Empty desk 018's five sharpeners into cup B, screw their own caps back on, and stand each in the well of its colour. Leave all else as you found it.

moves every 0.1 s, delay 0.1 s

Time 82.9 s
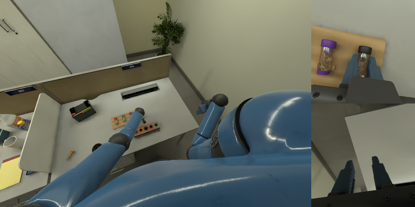C556 R584673353491597524406500466036e554651276 L460724379480586547592500540022e458631286

R482501495500503500500 L498484498498501500500
R473500492499504499500 L493480491498502500500
R467500490499505500500 L488479483498504500500
R464500490499506500500 L485479479499506498500
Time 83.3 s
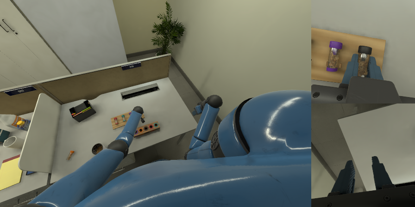C556 R575674350493597524404500471036e551651271 L457717376481587544593501537022e456636278

R462500490498506500500 L483480476501511492500
R459500489498506500500 L483482472503516485500
R456500488498507501500 L482482468504519480500
R452501487498509501500 L479482464503521477500
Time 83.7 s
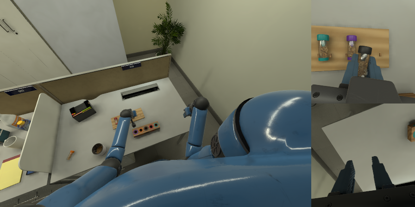C556 R557674346496598522402500481036e548652263 L450709365504588548597485519022e448646260

R448501486499510501500 L477482460502521475500
R445501486499510503500 L474483456501519478500
R443501486499511504500 L470485454502516484500
R442501486499512505500 L467488455512513490500
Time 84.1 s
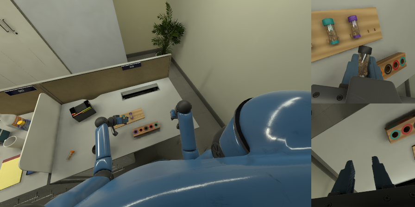C556 R534674340497598520400498496036e550651257 L440701346546578543588454490022e441650247

R441501485499513507500 L465490456523509494500
R441501484497514508500 L464492456530505498500
R441501484495514509500 L463493456534502502500
R440501484493515509500 L462496457534500506500
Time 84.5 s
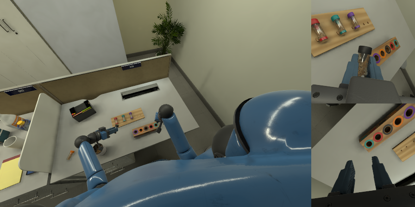C556 R508675333492598519402489517036e551652260 L424696327557555561582458462022e443651234

R440501484491516509500 L461499457533498509500
R440502484489516509500 L461501457530496511500
R439502484487517508500 L461502457527495513500
R440501483485519506500 L462503457524495513500
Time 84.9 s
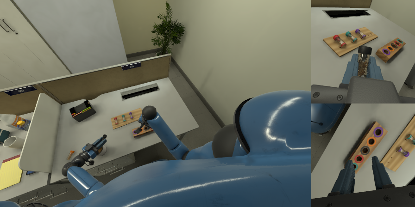C556 R478676324483598506413482546036e541651271 L405695305547524585588497453022e447652228

R441501482483519504500 L465504459520495512500
R441502481482520501500 L474503470513496509500
R441502481481520498500 L483501482507497506500
R443502482480520494500 L492501492
